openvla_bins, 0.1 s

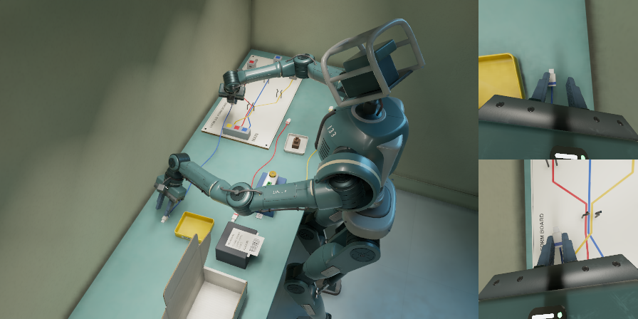R -29 -266 1933, 2 27 96, 98 17 -6, 15. L -280 183 1562, -35 84 42, -76 -52 39, 33. Base. Camera 2106, 0 -69 -72

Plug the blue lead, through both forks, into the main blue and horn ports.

128 128 128 128 128 128 0 130 129 128 128 128 128 77 128 128 128
